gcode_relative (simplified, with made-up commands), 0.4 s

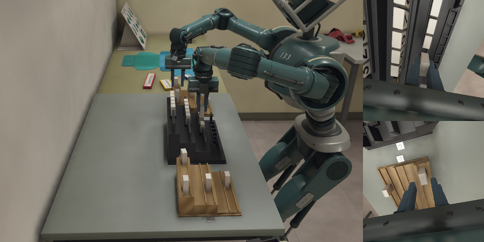R 493 -210 148, 1 1 -100, 100 1 1, 30. L 409 37 144, 0 0 -100, -100 0 0, 15. Base. Camera 559 1371 758, -5 -89 -45, -100 5 2

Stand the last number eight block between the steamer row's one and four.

T1 G91 G1 X-0.6 Y-1.0 Z-6.5
T2 G91 G1 X-0.8 Y0.0 Z-8.0 A0.0 B0.0 C0.0 S0.0
